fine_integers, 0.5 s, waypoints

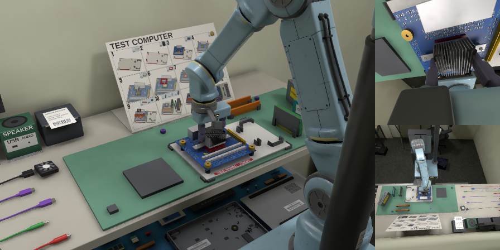R 464 52 73, 0 1 -100, -3 -100 -1, 55. Base. Camera -257 564 625, 73 -46 -50, -55 -84 -2
46379,5238,7330,-31358,521,-42,5526,0,0,0

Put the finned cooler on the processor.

46383,5224,7192,-31373,528,-47,7051,3,-1,0
